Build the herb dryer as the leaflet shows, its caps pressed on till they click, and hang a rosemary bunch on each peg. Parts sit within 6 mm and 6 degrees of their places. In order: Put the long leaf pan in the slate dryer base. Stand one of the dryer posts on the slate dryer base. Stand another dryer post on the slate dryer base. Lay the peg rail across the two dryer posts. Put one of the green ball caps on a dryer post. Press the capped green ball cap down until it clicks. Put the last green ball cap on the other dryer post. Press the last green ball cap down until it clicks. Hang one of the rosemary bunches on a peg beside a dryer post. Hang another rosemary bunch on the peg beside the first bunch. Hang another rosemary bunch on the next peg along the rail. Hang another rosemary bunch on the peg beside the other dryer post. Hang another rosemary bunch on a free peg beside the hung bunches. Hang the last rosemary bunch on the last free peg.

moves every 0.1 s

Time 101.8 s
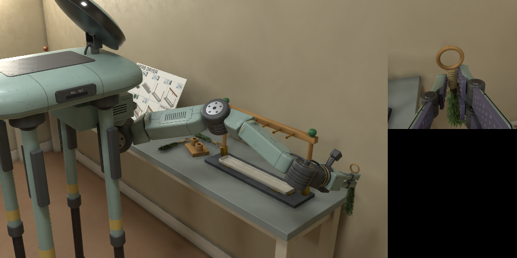C523 R621670550578535552554507416014e520635589

B500510500
B500517500
B500522500
B500528500
B500532499
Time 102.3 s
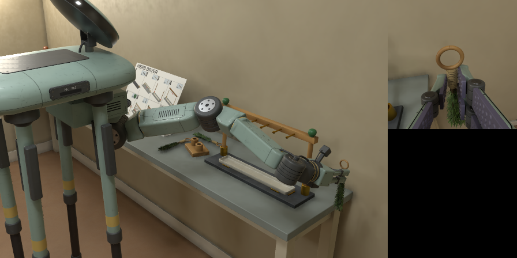C523 R614670558578535552554507416014e514635596

B500536499
B500539499
B500542500
B500542500
B500544500
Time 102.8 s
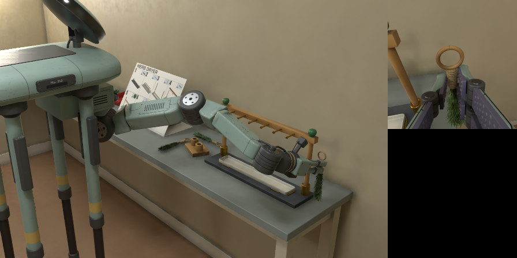C523 R602670572578535552553507416014e500635611

B500544499
B500544499
R500499500 B500542500
B500539500
B500538500
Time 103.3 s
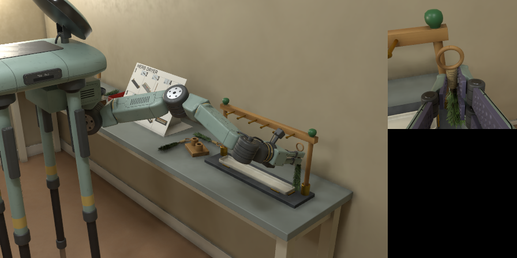C523 R586670589578535552553507416014e485635627

B500534499
B500530500
B500524500
B500519500
B500514499
